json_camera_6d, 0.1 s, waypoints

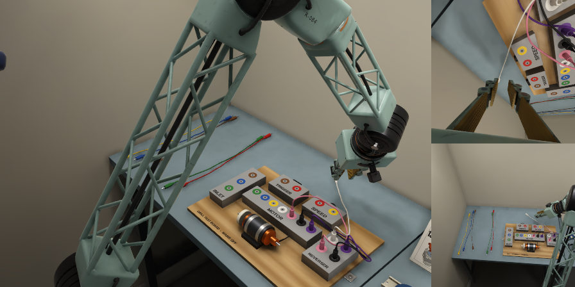R 371 84 1247, 3 35 94, -100 6 1, 31. Camera 897, -4 -84 -55
{"arm": {"position": [0.371, 0.084, 1.247], "rotation": [0.057, 0.934, -0.352, -0.998, 0.065, 0.010], "gripper": 0.031}}

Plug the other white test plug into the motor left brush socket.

{"arm": {"position": [0.380, 0.100, 1.269], "rotation": [0.010, 0.955, -0.296, -0.999, 0.025, 0.047], "gripper": 0.031}}
